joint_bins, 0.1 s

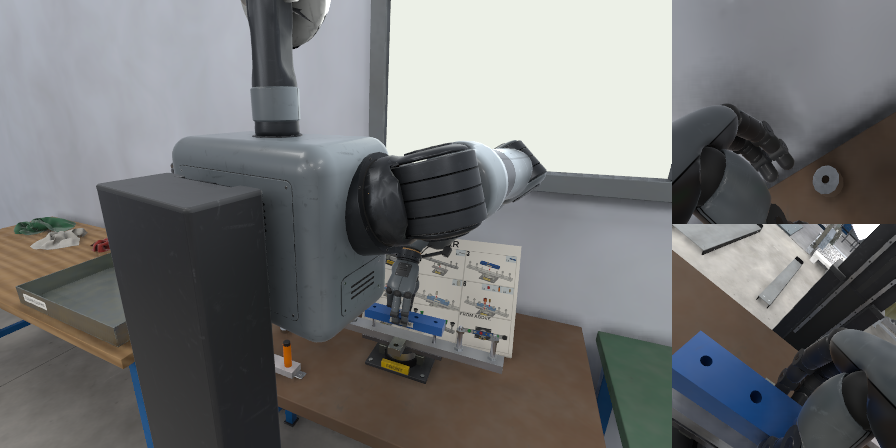R joints 88 25 -118 69 -43 78 31, 430 -30 137, 0 2 -100, -99 -15 0, 34, tips 17 21 124, 26 71 125, 6 71 125, -14 42 57. L joints 36 39 -41 54 31 -40 41, 702 397 63, 0 2 -100, -97 -25 -1, 47, tips 17 -15 123, 26 -79 125, 6 -78 125, -13 -40 67. Torso joints 827. Base. Camera -317 -371 648, 76 57 -31, 59 -81 -1

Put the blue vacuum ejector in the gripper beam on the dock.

127 127 128 127 128 128 127 50 128 128 128 128 128 128 128 128 128 128 128 128 128 128 128 128 128 128 128 127 128 128 128 128 128 128 128 128 128 128 128 128 128 128 128 128
